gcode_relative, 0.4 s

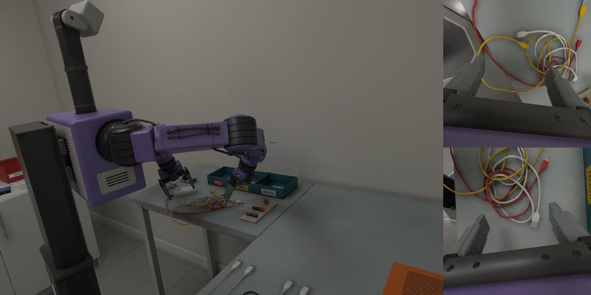R 505 -123 73, -16 52 -84, 95 30 1, 94. L 348 26 90, 30 2 -95, 88 -39 27, 94. Base. Camera -226 -1012 573, 59 76 -26, 76 -64 -12

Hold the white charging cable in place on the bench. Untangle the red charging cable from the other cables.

T1 G91 G1 X2.7 Y1.9 Z-0.7 A3.3 B0.9 C-17.5 S94.0
T2 G91 G1 X32.0 Y-7.5 Z-6.6 A8.0 B-3.4 C-28.6 S94.0
